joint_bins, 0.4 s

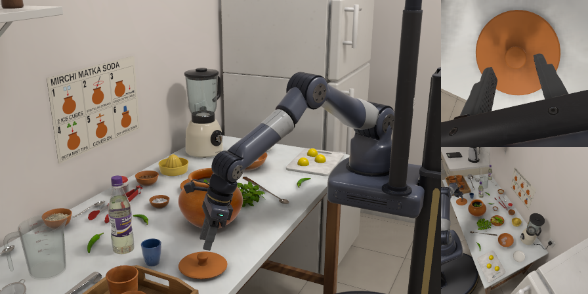R joints -68 69 43 -10 52 33, 352 627 86, 23 20 -95, 64 -77 0, 48. Torso joints 543. Base. Camera -329 1737 817, 46 -82 -33, -87 -48 -3

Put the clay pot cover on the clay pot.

129 139 119 128 127 127 111 128 128 128 128
